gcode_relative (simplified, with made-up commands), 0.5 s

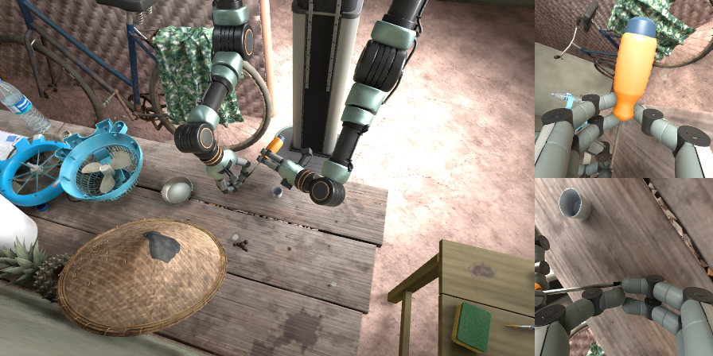R 442 -130 726, -14 30 -94, 82 -50 -28, 0, tips 0 -7 129, 12 6 131, -12 5 130. L 363 -75 753, -45 -85 -28, -18 39 -90, 11, tips 0 16 144, 12 -14 146, -12 -10 145. Camera 856 131 1497, -49 -21 -85, -28 96 -7

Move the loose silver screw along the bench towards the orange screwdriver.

T1 G91 G1 X-0.3 Y-0.9 Z2.5
T2 G91 G1 X0.0 Y0.0 Z0.0 A0.0 B0.0 C0.0 S0.0
